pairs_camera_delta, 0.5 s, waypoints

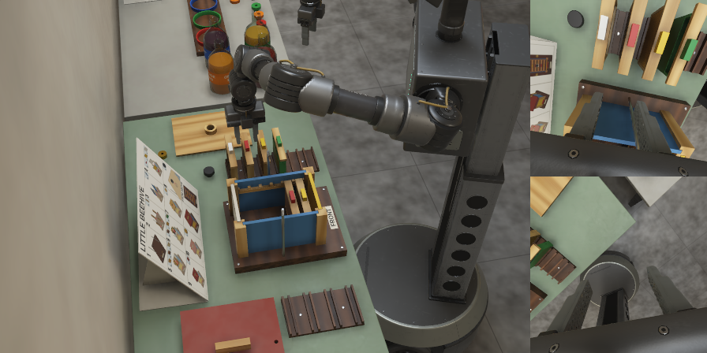R 142 -459 2187, 3 68 73, 34 -70 63, 70. L -54 -114 2013, 4 68 73, 98 -15 9, 40. Base. Camera 2382, -3 -68 -73

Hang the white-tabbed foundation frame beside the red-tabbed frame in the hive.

R: position x=+0 y=+0 z=+0 | L: position x=-56 y=-4 z=+104 rotation rx=+0.1 ry=+0.2 rz=+0.6 | base forward=+0 left=+0 turn_left=+0.0
